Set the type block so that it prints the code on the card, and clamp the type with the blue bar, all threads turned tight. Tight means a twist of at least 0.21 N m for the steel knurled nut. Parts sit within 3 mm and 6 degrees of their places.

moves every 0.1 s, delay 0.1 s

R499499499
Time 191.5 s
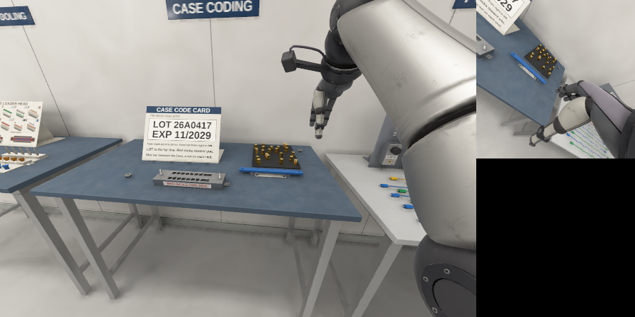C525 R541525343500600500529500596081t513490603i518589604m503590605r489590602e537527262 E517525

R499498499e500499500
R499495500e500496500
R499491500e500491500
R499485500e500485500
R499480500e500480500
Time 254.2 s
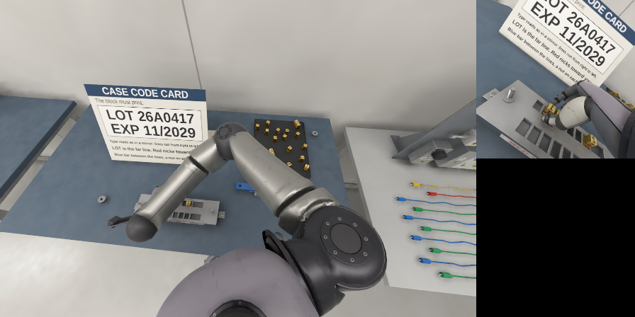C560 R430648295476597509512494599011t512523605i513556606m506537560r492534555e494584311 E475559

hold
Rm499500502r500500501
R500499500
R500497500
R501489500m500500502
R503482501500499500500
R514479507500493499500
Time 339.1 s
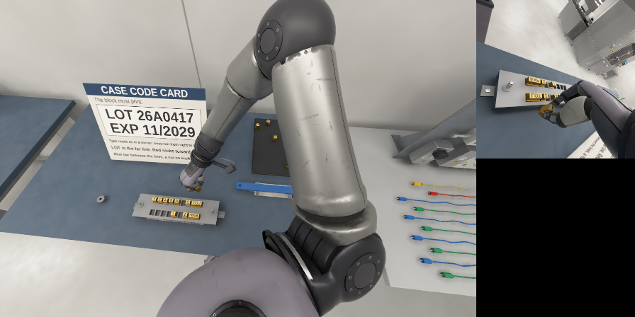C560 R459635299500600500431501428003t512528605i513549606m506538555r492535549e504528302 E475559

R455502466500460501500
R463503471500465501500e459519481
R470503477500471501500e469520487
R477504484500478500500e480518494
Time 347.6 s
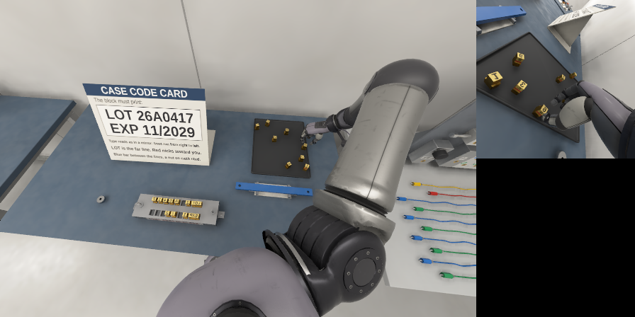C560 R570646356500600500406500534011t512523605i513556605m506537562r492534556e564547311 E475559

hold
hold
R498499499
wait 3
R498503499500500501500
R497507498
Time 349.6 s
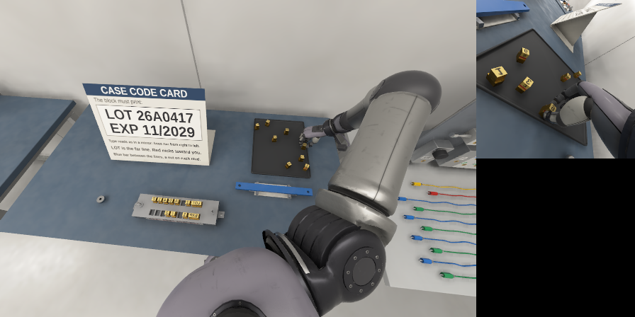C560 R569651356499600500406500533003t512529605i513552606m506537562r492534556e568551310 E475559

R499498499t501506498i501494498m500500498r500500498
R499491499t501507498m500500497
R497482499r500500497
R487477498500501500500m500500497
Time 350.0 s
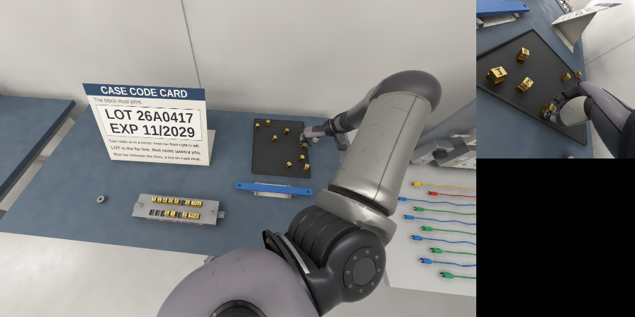C560 R569650356499600500405500533002t512530604i513551605m506537560r492534554e568549309 E475559

R473477496500502500500m500500497r500500498
R456480493500505500500r500500498
R444483490500509500500e483467492
R437485486500513500500m500500498r500500498e487468488
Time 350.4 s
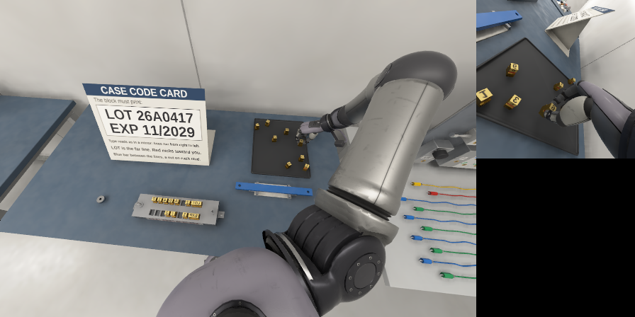C560 R558643355499600500407499536002t512530604i513551605m506537557r492534551e562538308 E475559

R435487483500515500500e494472484
R435489479500518500500e505479481
R437490478500520500500m500500499r499501499e529494476
R445492477499519500500e555520471
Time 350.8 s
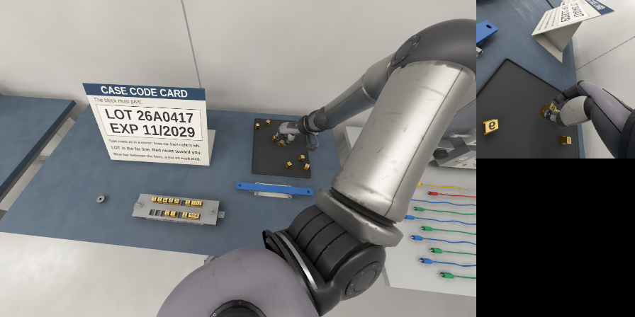C560 R536638349500600501416499554002t513530604i513551605m506537556r492534550e564530301 E475559

R454494478499516500500e571550470
R459494482500514500500e562565477
R458495482500514500500e540564490
R457494481500517499500e515550505
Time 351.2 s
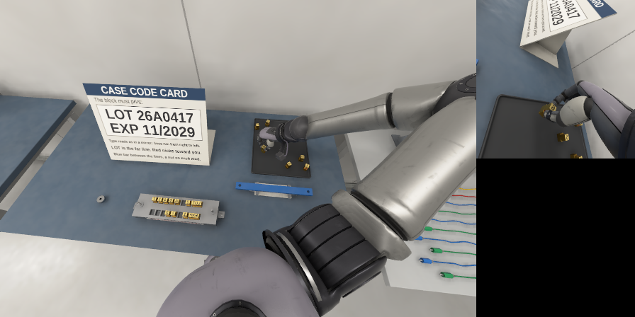C560 R518637342499600500428500570002t513530604i513551605m506537555r491535549e585549293 E475559

R457495481500519499500e494526519
R454495478501521500500e471501534
R447495475501523500500
R440495469501524501500
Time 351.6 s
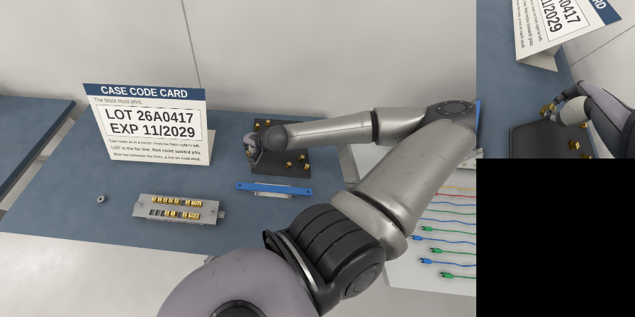C560 R504635334501600500447501585002t513530604i513551605m506537555r491535549e577553304 E475559

R437496465500525502500e410482549
R438497463500524502500
R440498461500524501500
R443499459500522501500
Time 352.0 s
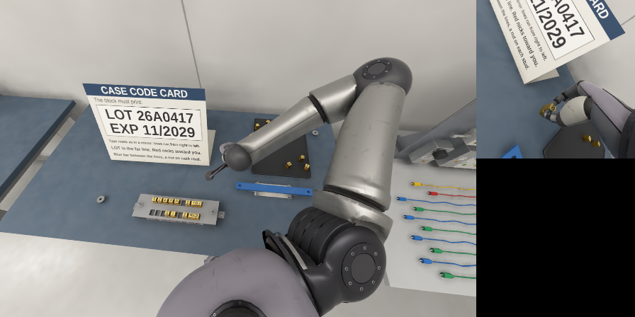C560 R480634321500600500478500598002t513530604i513551605m506537555r491535549e545548319 E475559

R444500458500521501500
R446501456500518500500
R449501455500516500500e422517489
R455501457500512500500e435518485
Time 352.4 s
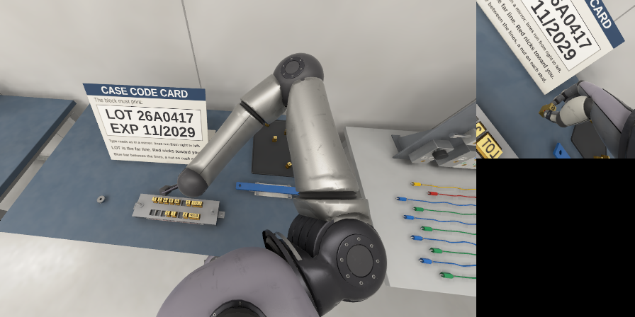C560 R463634308500600500499500600002t513530604i513551605m506537555r491535549e514552319 E475559

R462502461500508500500e448516484
R472505470500504500500e462513486
R482508479
R491510488
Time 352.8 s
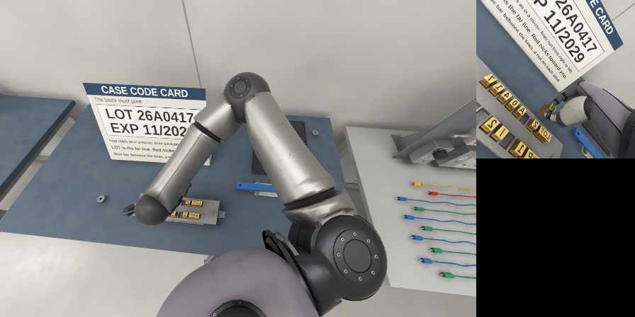C560 R451635296500600500509500600002t513530604i513551605m506537555r491535549e498557314 E475559

R497509495500500501500
R499507499
R500505500
R500503499
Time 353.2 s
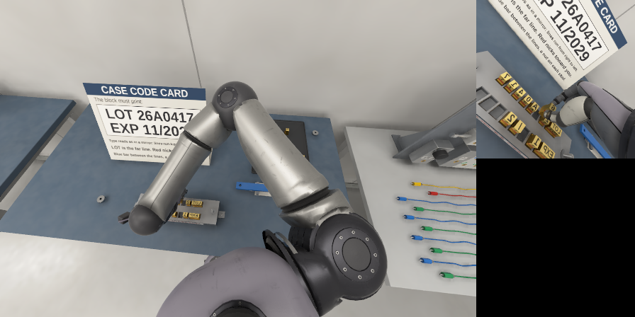C560 R449639294499600500509500600002t513530604i513551605m506537555r491535549e496559313 E475559

hold
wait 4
R501500500
hold
hold
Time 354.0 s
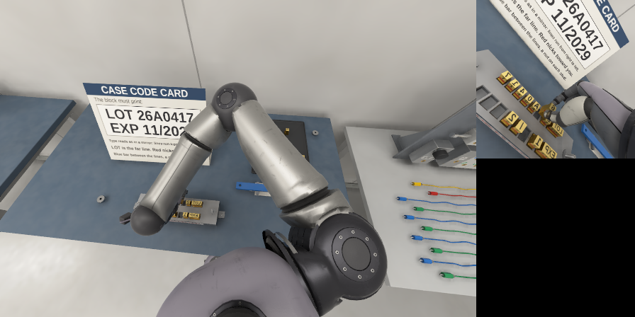C560 R449639294499600500509500600002t513530604i513551605m506537555r491535549e496559313 E475559

hold
R502501498505502499500
R503503497509503499500
R502505497508503499500
R500506498
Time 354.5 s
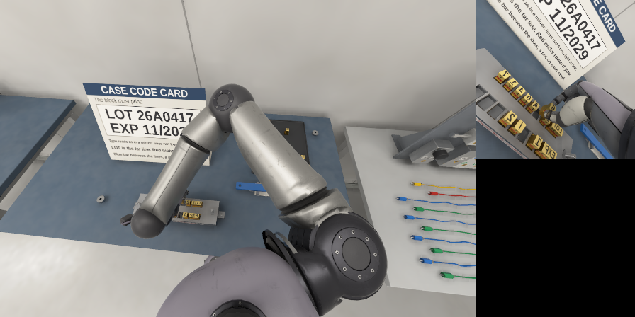C560 R450640293500600506511494599002t513530604i513551605m506537555r491535549e493560311 E475559

R500507500
R500507500
R500507499
R500507499
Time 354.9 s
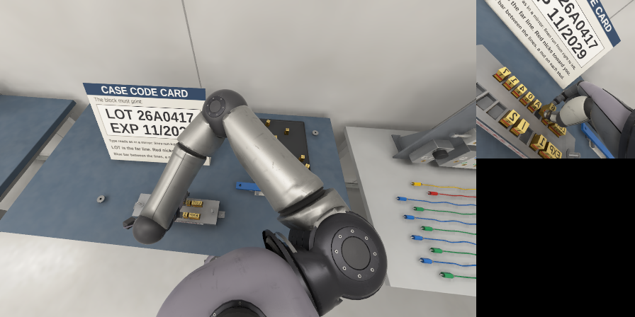C560 R450643293501600508512492599002t513530604i513551605m506537555r491535549e491561310 E475559

R500507499e500508501
R500508500
R500508500
R501509500
